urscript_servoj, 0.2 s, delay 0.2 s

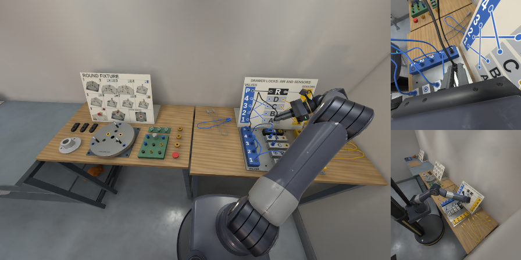R joints 42 60 44 39 104 -124, 543 -250 149, 9 73 -68, 99 -12 0, 12. Torso joints 502. Base. Camera 17 156 663, 63 4 -78, 6 -100 0
servoj([0.7287, 1.0386, 0.7651, 0.6756, 1.8217, -2.1729])
rq_move(228)
set_torso([0.502])
set_base([0.000, 0.000, 0.0000])

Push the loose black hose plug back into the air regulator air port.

servoj([0.7592, 1.1236, 0.8146, 0.7382, 1.7573, -2.2302])
rq_move(255)
set_base([0.000, 0.000, 0.0001])
